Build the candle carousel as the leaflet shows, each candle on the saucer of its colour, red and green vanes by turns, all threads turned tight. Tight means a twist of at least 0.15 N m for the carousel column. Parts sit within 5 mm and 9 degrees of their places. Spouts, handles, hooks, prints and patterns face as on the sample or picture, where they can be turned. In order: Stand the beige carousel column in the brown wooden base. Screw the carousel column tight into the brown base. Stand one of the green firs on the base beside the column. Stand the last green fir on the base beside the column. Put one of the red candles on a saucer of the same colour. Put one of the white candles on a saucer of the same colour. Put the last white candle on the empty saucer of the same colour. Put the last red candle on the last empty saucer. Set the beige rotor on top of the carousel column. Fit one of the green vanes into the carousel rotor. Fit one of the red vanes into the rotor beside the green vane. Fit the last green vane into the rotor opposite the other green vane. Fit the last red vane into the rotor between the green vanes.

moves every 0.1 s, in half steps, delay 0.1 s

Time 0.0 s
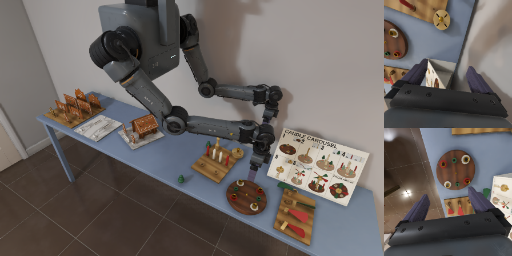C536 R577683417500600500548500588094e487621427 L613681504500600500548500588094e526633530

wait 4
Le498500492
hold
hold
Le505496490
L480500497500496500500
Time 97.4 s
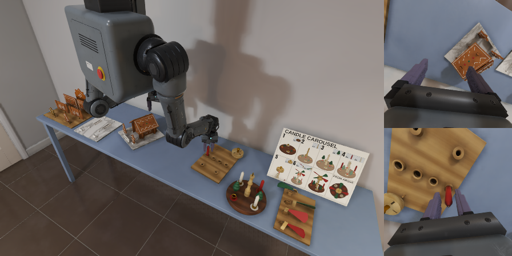C536 R532727501500600500400500498024e491639427 L450681537500600500404500528094e385638477

hold
hold
R500502500
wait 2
R500472500
R500444498
R505444490
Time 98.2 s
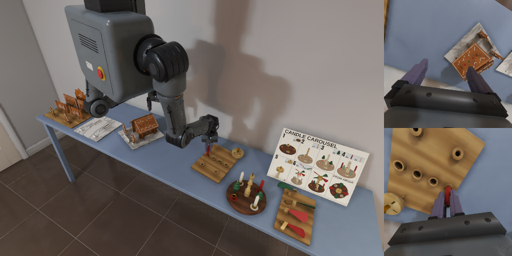C536 R532723501500600500400500498015e490640425 L450681537500600500404500528094e385638477

R509456476
R521470447
R533480416
R540488396
R540492390
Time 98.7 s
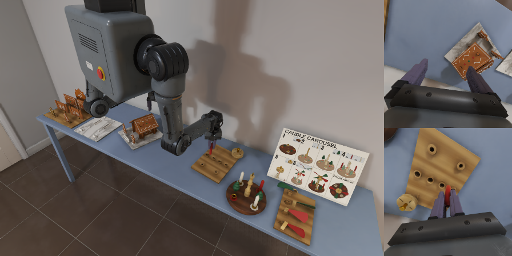C536 R538713486500600500400500498015e484641412 L450681537500600500404500528094e385638477

R542496388
R544498388
R544498390500498500500
R542500390
R542502388
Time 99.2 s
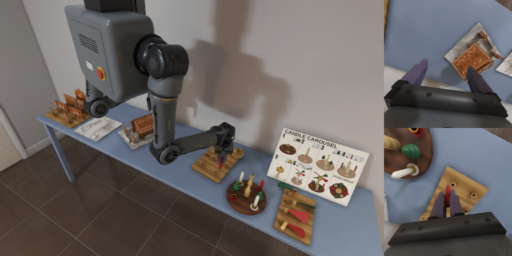C536 R549712455500600501400500497015e475641405 L450681537500600500404500528094e385638477

R544502388
R544504392
R540508398
R528514423
R519518451
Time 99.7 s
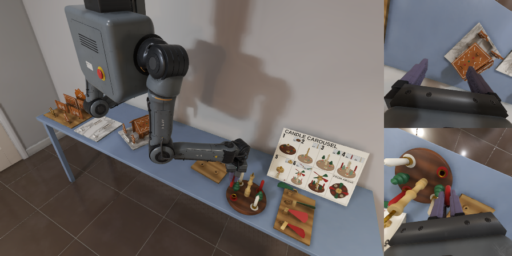C536 R560714425499600501400499497015e475641406 L450681537500600500404500528094e385638477

R509514478
hold
R500500500
hold
hold
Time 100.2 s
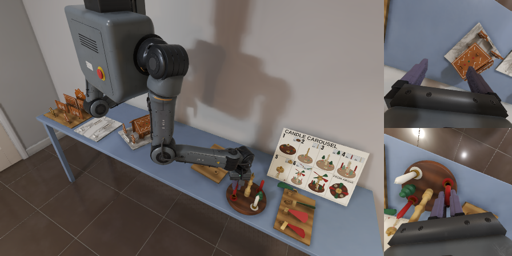C536 R562716421500600500400500497015e476641405 L450681537500600500404500528094e385638477

R500504500
R500508500498500500500
R500508500
R500508500498500498500
R498510502
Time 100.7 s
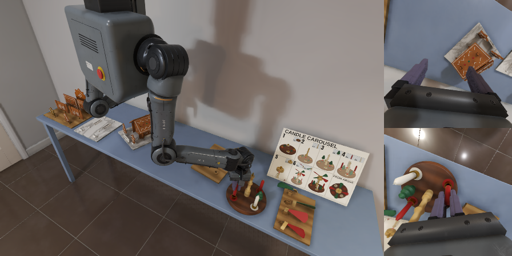C536 R562718421500600499400500497015e477641403 L450681537500600500404500528094e385638477

R498510500
R500510500
R502510500
R500510500
R498510500
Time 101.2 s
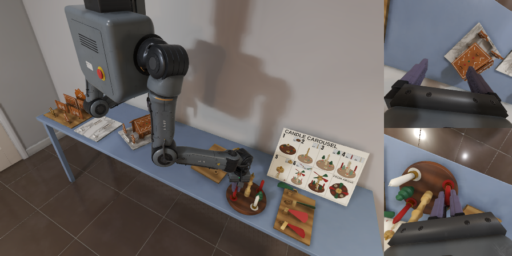C536 R562721421501600499400501497015e478641402 L450681537500600500404500528094e385638477

R500512500
R500514500
R500514500
R500514500
R500512500
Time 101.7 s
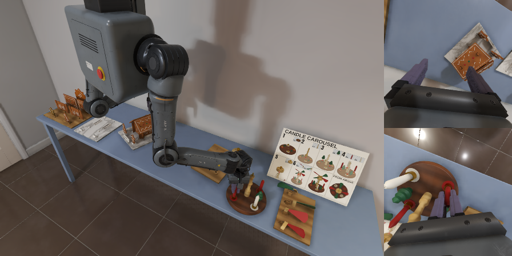C536 R562723421500600499400500497015e479641401 L450681537500600500404500528094e385638477

R500512500e502502502
R500514500e502502502
R498520500e504500496
Re504500494
R498520500498500498500
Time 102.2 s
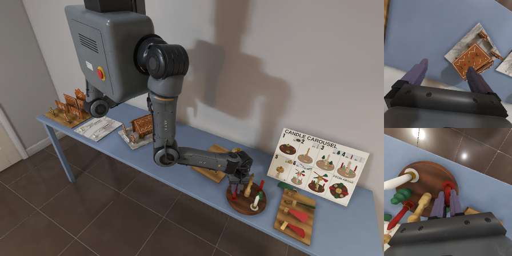C536 R562724421500600499400500497015e479641402 L451681537500600500404500528094e385638477

hold
hold
R498524500
R498526500
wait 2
R498514500
R498504500500500496515
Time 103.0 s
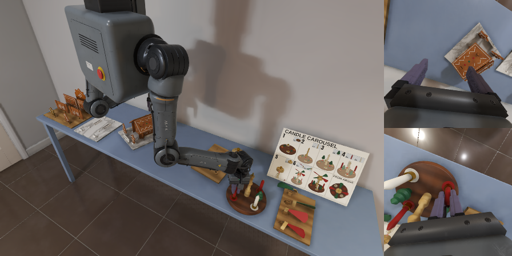C536 R562724421500600499400500497015e479641402 L451681537500600500404500528094e385638477

R498502500500500498500
hold
hold
hold
hold
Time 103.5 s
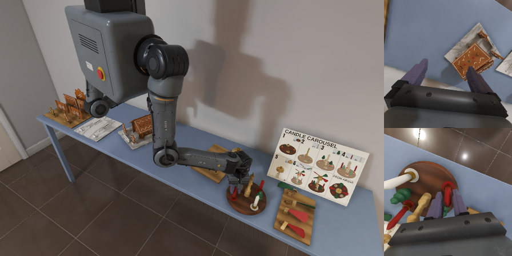C536 R562724421500600499400500497030e479641401 L450681537500600500404500528094e385638477

hold
hold
R500472500500504500500
R500444500500508500514
R500438502500510500500
R497448510500508500500
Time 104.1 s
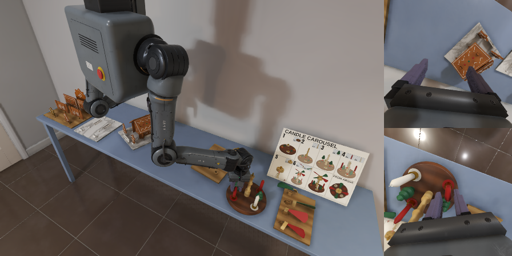C536 R562714421501600499400501502030e476641404 L450681537500600500404500528094e385638477

R494464536502508500500
R492482564506510500500
R497494592510514501500
R502500610510520499500
R509506619512524499500
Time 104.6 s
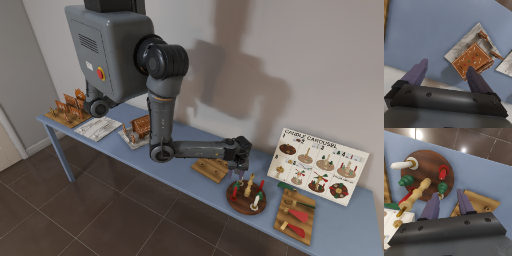C536 R561709437501600504401500512044e476641410 L450681537500600500404500528094e385638477

R513508617514524497500
R517510617516526497500
R521512615516528495500
R528510614514528495500
R532510612514526495500e535490560
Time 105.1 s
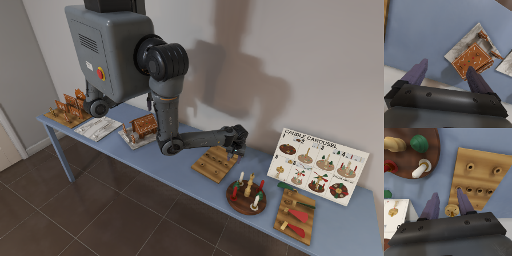C536 R567712473508598517408500539044e485641422 L450681537500600500404500528094e385638477

R538512610514524493500e538486566
R540514610512524493500
R544516603510520493500
R547518593508516494500
R540522568506510496500
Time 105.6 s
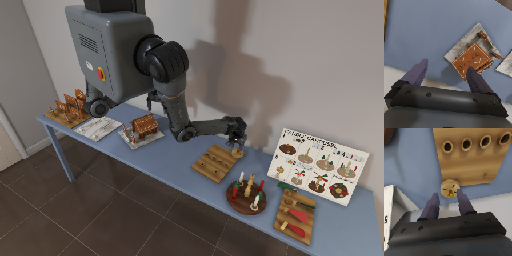C536 R579717502518595525418500557044e499634440 L450681537500600500404500528094e385638477

R530522542502506498500
R513516517
hold
hold
hold
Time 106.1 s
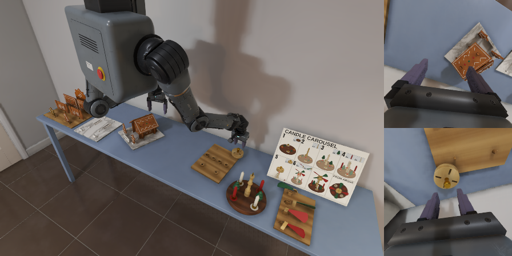C536 R583720508519595525420500559044e506630445 L450681537500600500404500528094e385638477

R498526500502500498500
R498550500
R498552498500498500500
R502542500500498500460
R500526500500500500460
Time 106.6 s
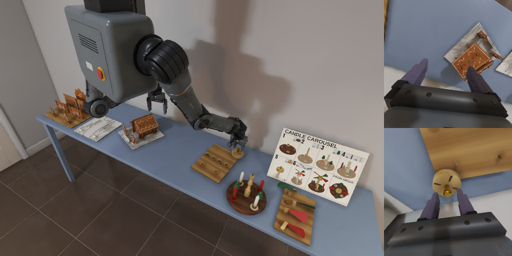C536 R582729508519595526419500559044e515626447 L450681537500600500404500528094e385638477

R500508498500500500460
R498502500
hold
R500500500500500500472
hold
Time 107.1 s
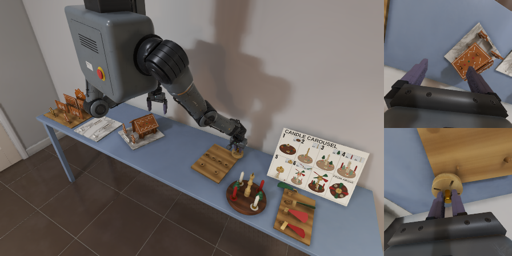C536 R582732508519595526419500559019e516625447 L450681537500600500404500528094e385638477

R500500500
hold
hold
R500470500
R502438498
R503430486500506500500
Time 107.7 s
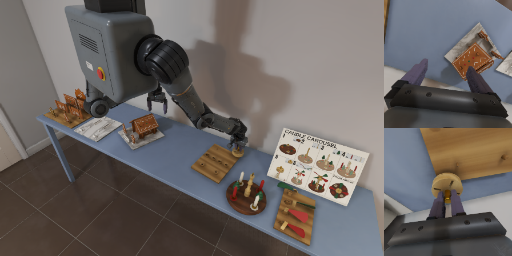C536 R583725507519595526419500559018e509629445 L450681537500600500404500528094e385638477

R514430471500512500500
R521428445500518500500
R525424421500526500500
R522428403500534500500
R520432397500538500500
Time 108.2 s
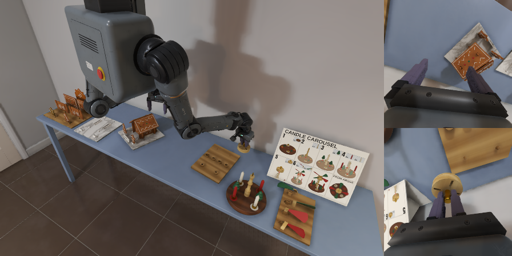C536 R587704490524594522433500574018e497636435 L450681537500600500404500528094e385638477

R516436393500540500500e472516458
R510438388500544500500
R504444386500544500500
R501448382498542500500
R495454380498540500500
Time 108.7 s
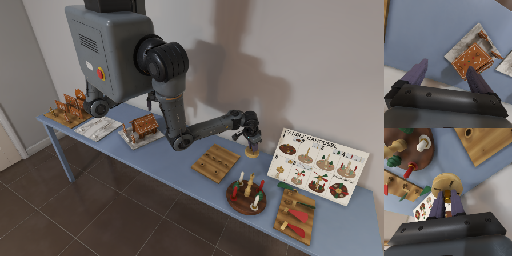C536 R589688459531594511467500594018e490640420 L450681537500600500404500528094e385638477

R489460381500538500500
R481470383500534500500
R476480388500528502500
R477498413498518502500
R481514445498510500500
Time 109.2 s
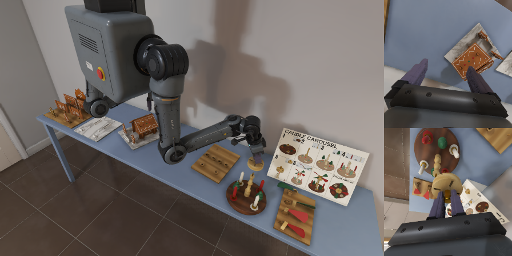C536 R583681430532595502495500600018e483641405 L450681537500600500404500528094e385638477

R489514475
hold
hold
hold
R500500500
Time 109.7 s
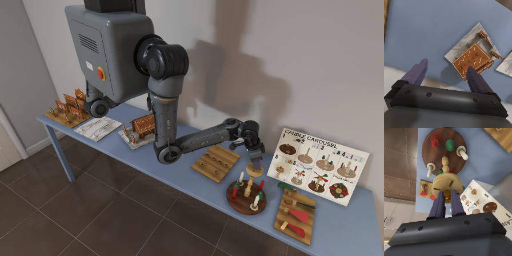C536 R582682426533594501497500600018e480641406 L450681537500600500404500528094e385638477

R500502500
R500504500
R500506500
R500508500
R502508500
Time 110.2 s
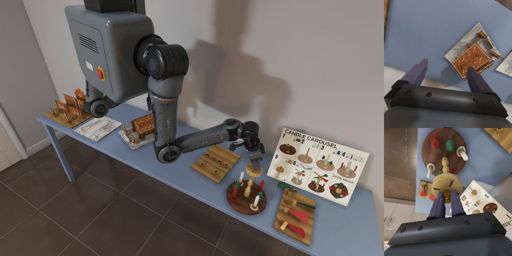C536 R582684426533594501496500600018e479641408 L450681537500600500404500528094e385638477

R500506500
R500508500
R500510498
R500510500
R500508500
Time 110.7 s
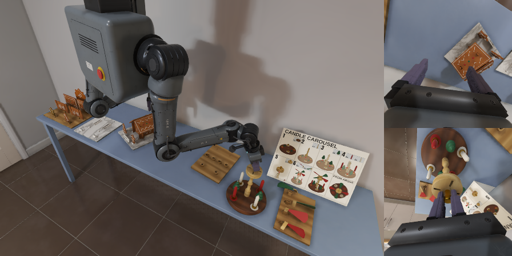C536 R582686426533595501496500600018e478641410 L450681537500600500404500528094e385638477

R500508500
R500510500
R500510500
R500510500
R500508500
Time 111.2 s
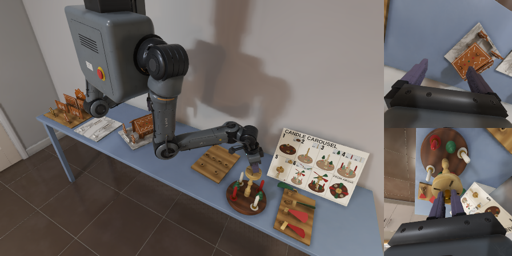C536 R582689426533594501496500600018e477641413 L450681537500600500404500528094e385638477

R500508500
R500510500
R500510500
R500508500
hold
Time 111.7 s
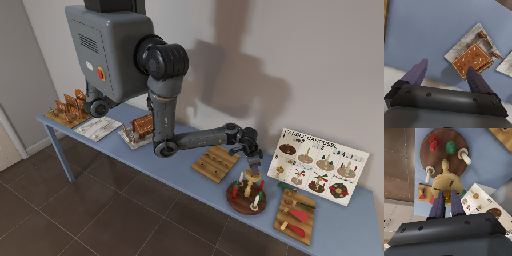C536 R582692426533594501496500600018e477641415 L450681537500600500404500528094e385638477

hold
R500502500500500500518
hold
hold
hold
hold
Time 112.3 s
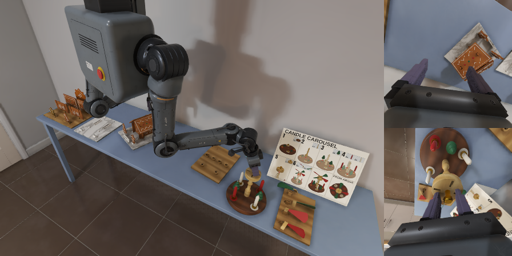C536 R582692426533594501496500600036e477641415 L450681537500600500404500528094e385638477

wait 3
R500478500
R500456498
R502450498
R500454500
R500472502
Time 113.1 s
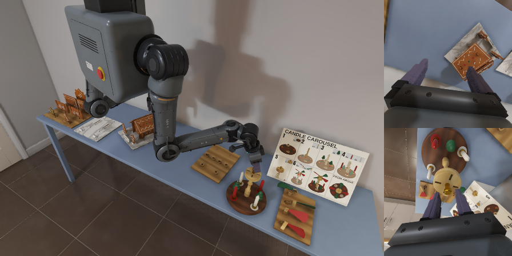C536 R582683426533594501496500600036e480641405 L450681537500600500404500528094e385638477

R500492500
hold
hold
R500500500 B501499500
B506492500
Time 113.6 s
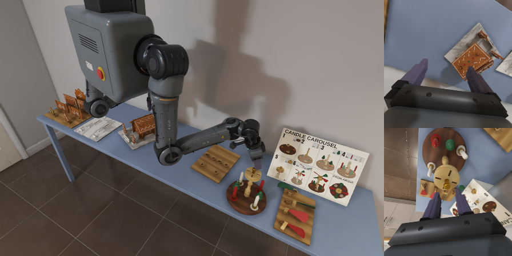C536 R582681426533594501497500600036e481641404 L451681537500600500404500528094e385638477

B516481499
B524472498
B525470498
B520476499
B510488500
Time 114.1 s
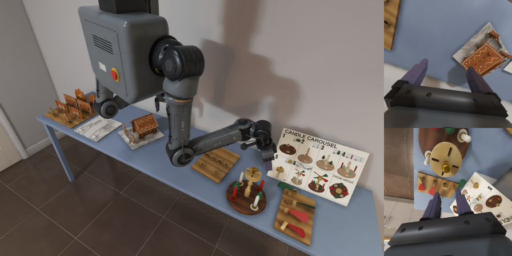C536 R598680424533594501497500600036e498641402 L467681535500600500404500528094e402638476

hold
hold
hold
hold
hold
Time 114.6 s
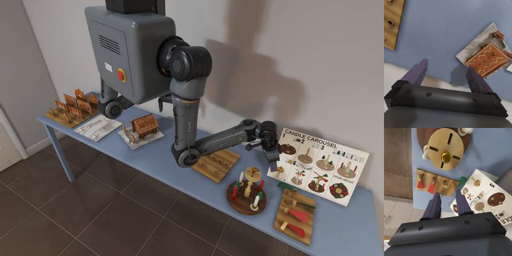C536 R600681424533594501497500600036e498641402 L469681535500600500404500528094e403638475

hold
R513500523
R525500548
R533498558
R527500552
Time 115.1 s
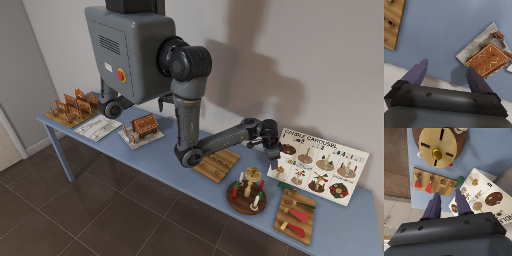C536 R604681432533594501497500600036e506641402 L469681535500600500404500528094e403638475

R516500531
hold
hold
hold
hold
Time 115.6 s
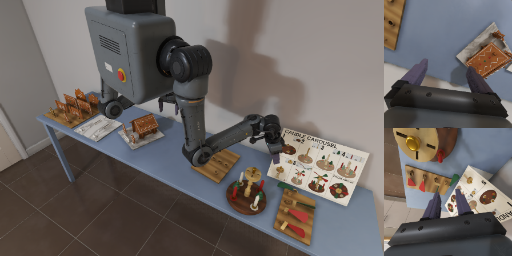C536 R606681436533594501497500600036e509641403 L469681535500600500404500528094e403638475

R500508500e500508500 L500508500e500508500
R500524500e500524500 L500524500e500524500
R500538500e500538502 L500538500e500538500
R500548500e498542506 L500548500e498542502
R500550500e496542508 L500550500e496540502
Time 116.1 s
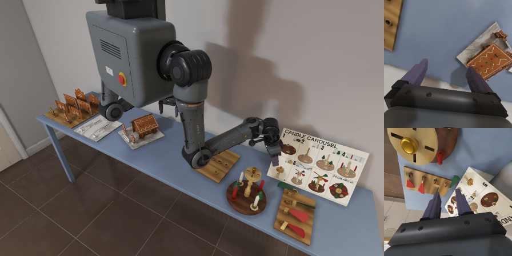C536 R606687436533594501497500600036e509648404 L469688535500600500404500528094e403646476

R500546500e496540504 L500546500e498540500
R500538500e500540498 L500538500e500540500
R500538500e502540498 L500538500e500540500
R500540500e500540500 L500540500e500540500
R500538500e502540498 L500538500e502540498
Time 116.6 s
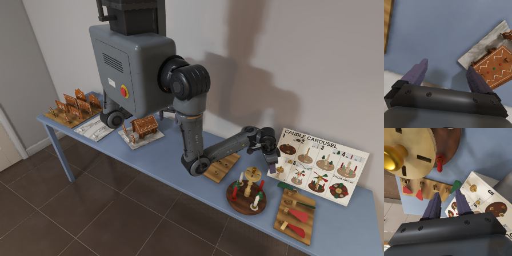C536 R606700436533594501497500600036e508659405 L469700535500600500404500528094e402657476

R500526500e509540488 L500526500e506540496
Re507522488
hold
hold
hold
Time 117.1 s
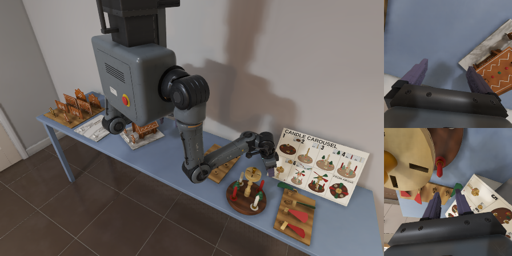C536 R606704436533594501497500600036e509664403 L469704535500600500404500528094e403662475

L500502500
R504504498
R526514495506506504500
R552526493513516511500
R573534492523526515500
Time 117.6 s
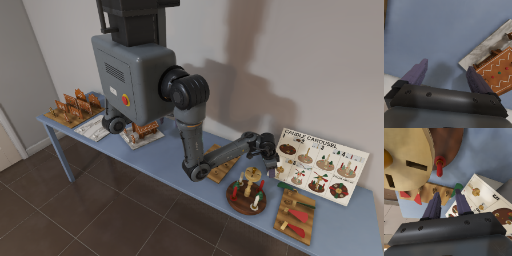C536 R610706435530595503501497600036e512664413 L468705535500600500404500528094e403662475

R581540491531534516500
R581542491537538516500
R579542492539540514486
R583542491539542510500
R585546491536540506500
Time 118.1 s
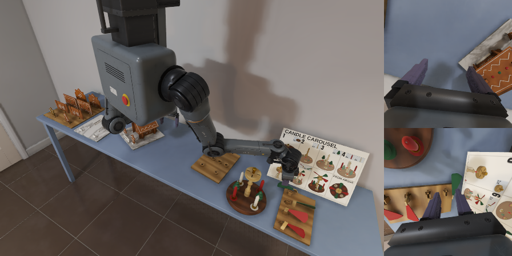C536 R632718433521594526536467588036e538651436 L469704535500600500404500528094e403662475

R567544492524528501500
R543536492514516501500
R520522493506508500500
hold
hold
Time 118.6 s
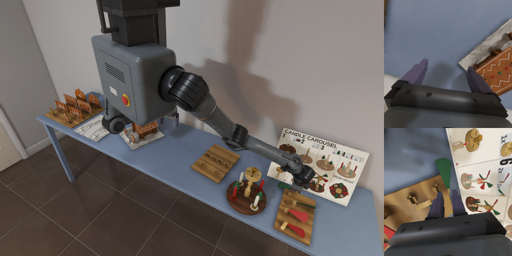C536 R645727432525589538551454573022e552643432 L469705535500600500404500528094e403662475

R500502498
hold
R502502498
R506518504
R509534513
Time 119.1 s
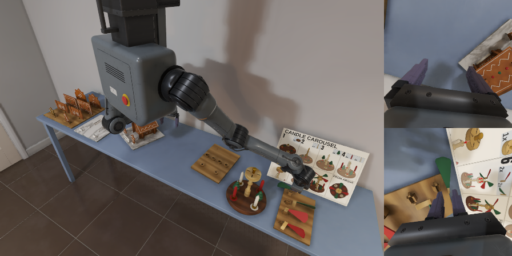C536 R645728432525589538551454573022e553642431 L469705535500600500404500528094e403662475

R509534515
R507528512500500498478
R504518508
R494520506
R488520503
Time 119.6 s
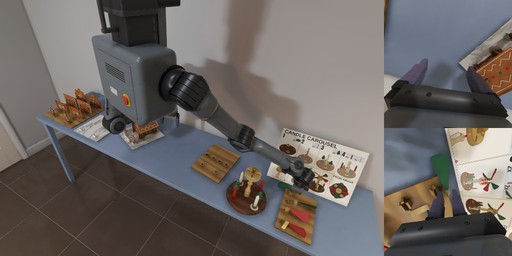C536 R649733435526589538551454573021e557640427 L469705535500600500404500528094e403662475

hold
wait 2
L498500500
hold
hold
R498500500500500500500
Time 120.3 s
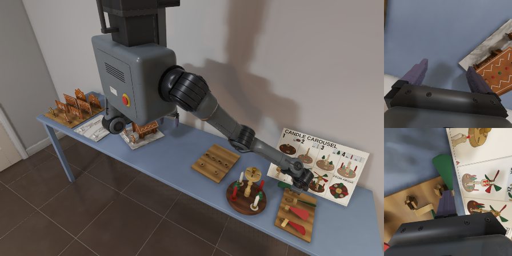C536 R648734435526589538551454573000e557640427 L469705535500600500404500528094e403662475

hold
hold
hold
R500500500500500500522
hold
hold
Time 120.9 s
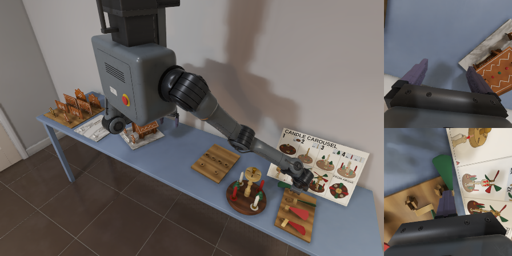C536 R648734435526589539551454572000e557640427 L469705535500600500404500528094e403662475

hold
hold
R490512501
hold
hold
R482494493498500502500
